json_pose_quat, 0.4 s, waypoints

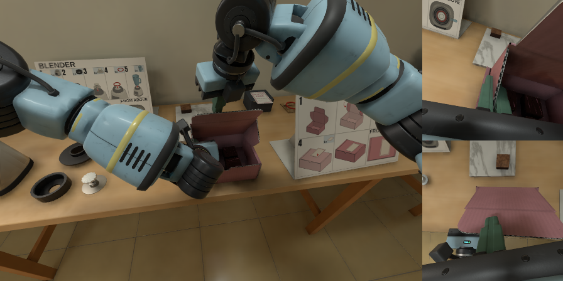R 554 -14 262, 35 16 -92, 39 -92 0, 0. L 574 56 124, 88 17 -45, 21 -98 4, 2. Base. Head 0 43. Camera 204 0 478, 73 0 -68, 0 -100 0
{"right": {"position": [0.554, -0.014, 0.262], "rotation": [0.042, -0.961, -0.195, -0.193], "gripper": 0.000}, "left": {"position": [0.574, 0.056, 0.124], "rotation": [0.037, -0.846, -0.099, -0.523], "gripper": 0.002}, "base": [0.000, 0.000, 0.000], "head": [0.001, 0.747]}

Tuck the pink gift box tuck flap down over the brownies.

{"right": {"position": [0.534, -0.017, 0.244], "rotation": [0.051, -0.951, -0.193, -0.235]}, "left": {"gripper": 0.000}, "head": [-0.002, 0.747]}
